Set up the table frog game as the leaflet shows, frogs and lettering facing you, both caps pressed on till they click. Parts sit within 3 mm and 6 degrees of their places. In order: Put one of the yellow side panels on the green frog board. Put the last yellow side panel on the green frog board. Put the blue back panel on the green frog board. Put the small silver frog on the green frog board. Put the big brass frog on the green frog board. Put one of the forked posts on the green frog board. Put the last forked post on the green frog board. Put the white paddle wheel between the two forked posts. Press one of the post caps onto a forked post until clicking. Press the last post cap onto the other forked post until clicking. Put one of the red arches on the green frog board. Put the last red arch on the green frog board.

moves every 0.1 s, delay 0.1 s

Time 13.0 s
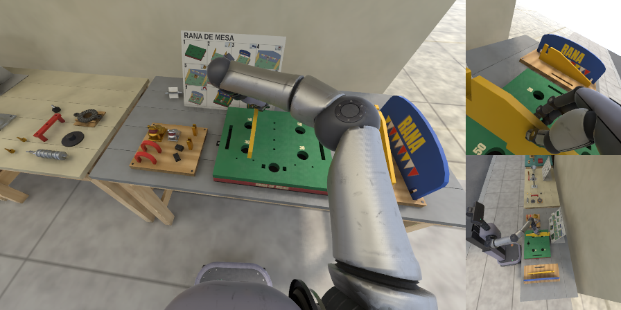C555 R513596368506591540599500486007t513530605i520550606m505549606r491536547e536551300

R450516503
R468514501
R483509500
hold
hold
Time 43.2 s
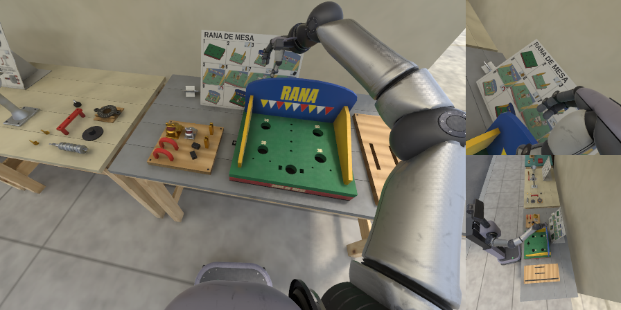C555 R527572384477597509473485595048t512509605i520570606m505569605r491534555e571547290

B497543535
B497530525
B499514512
hold
hold
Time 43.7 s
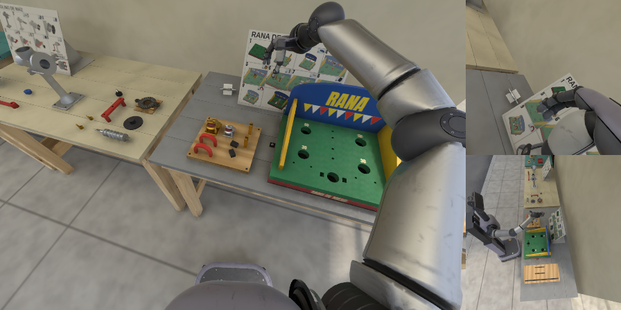C555 R528572384477597509473485595048t512509605i520570606m505569605r491534555e573547291

hold
hold
hold
hold
hold
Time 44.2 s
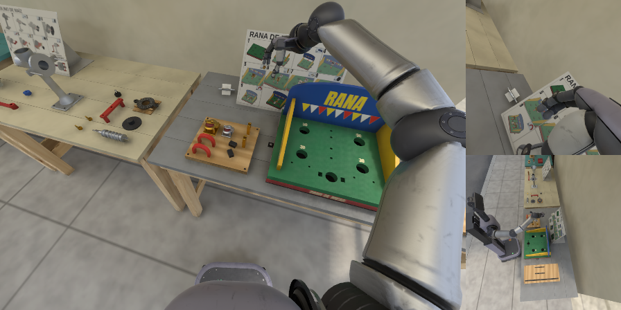C555 R528572384477597509473485595048t512509605i520570606m505569605r491534555e572547290

hold
hold
R493500496502496498500
R487502493503491496500
R479506489505486493500
R474511486507482491500
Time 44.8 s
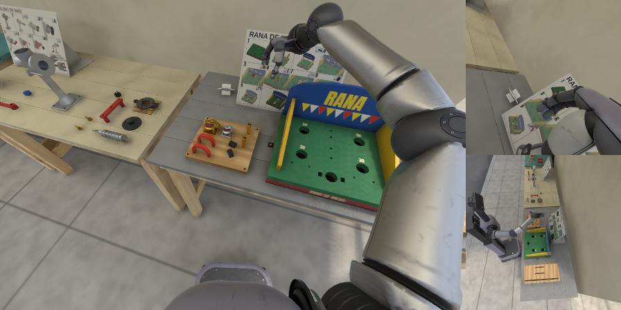C555 R526573383479597509468484593048t512509605i520570606m505569605r491534555e572547290

R470515485508479490500
R469517484509478489500
R469519484509478488500
R470520484509479487500
R470522485509479487500
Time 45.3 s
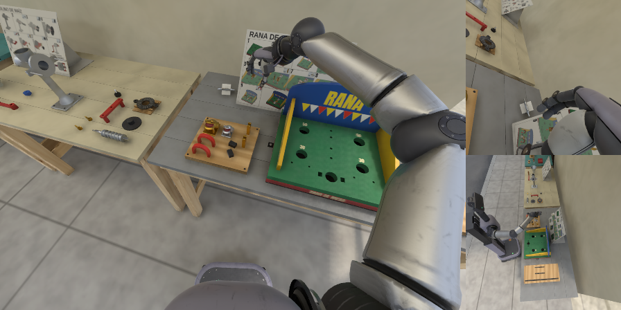C555 R515579378490598516441481578048t512509605i520570606m505569605r491534555e573549291

R470524485509479487500e496509505
R470527486509479487500e494509506
R470529486509480486500e492509507
R471533487508480486500e490510508
R471537488508480485500e488512509
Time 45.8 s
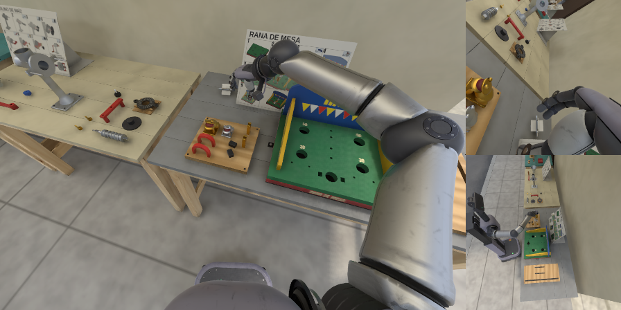C555 R504589373502596527418486556048t512509605i520570606m505569605r491534555e570552293

R472546490507480485500
R474554492507481486500
R480564497505484489500
R487568502504488492500e484531510
R495565506e487534508
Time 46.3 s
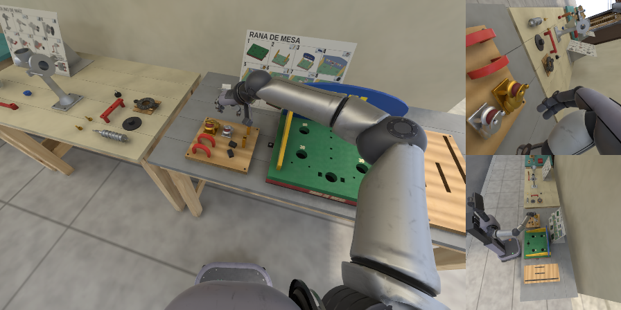C555 R495610371511592537405498532048t512509605i520570606m505569605r491534555e564560297

R499556508e489532506
R501543507
R501531505
R500519503
hold
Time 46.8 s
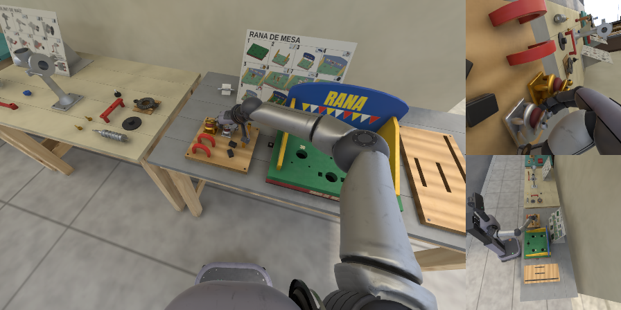C555 R495629373512591539404500528047t512509605i520570606m505569605r491534555e560569299

R499504499m501501500
hold
hold
Rt500503500i500496500m501496500
Rt500504500m500495500
Ri501496500m500495500
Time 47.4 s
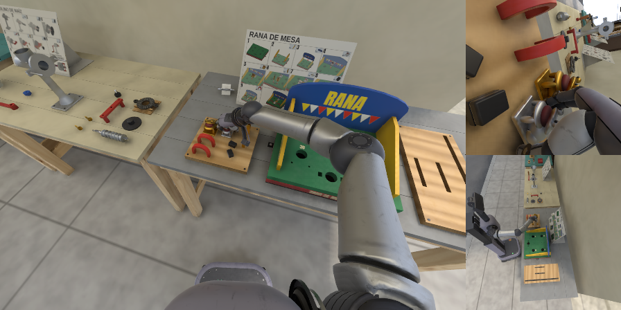C555 R495631374511591539404499529045t513510605i519569606m505567605r491534555e560570299

Rt500504500i501495500m500501500
Rt500504500i501495500
Rt500504500i500498500
Rt500504499m500497499
Rt500507498i500496499m500495499r500500499
Rt500507498i500495499r500500498
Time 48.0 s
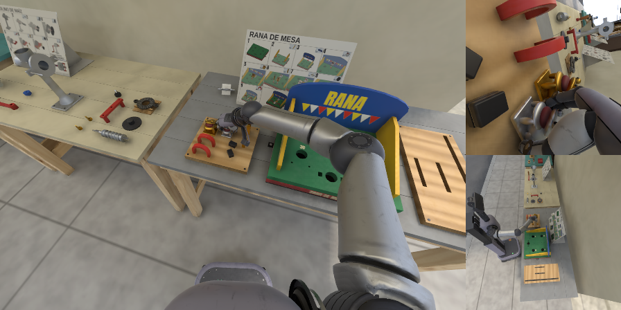C555 R495631374511591539404499529039t513515605i520567606m505566605r491534555e560570299

Rt500508499i500494499m500495499
R499498499t501509499m500494499r500500498
R499490499t501511499i500494500r500500498
R500480499t501512498i500493499m500493498r500500498
R502467499t501514497i499492499m500492498r500500498
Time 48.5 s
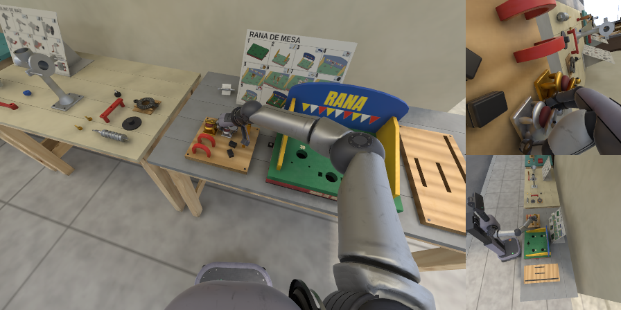C555 R495629373511591539404500528037t513516605i520566605m505565605r491534552e560569299

R507457499r500500498e511483496
R520451498t500515497i499492499m500492498r500500498
R533449497t500517496i499491499m500491498r500501498
R546451495t501518496i499490499m500490498r500501498
R554455494t501520495
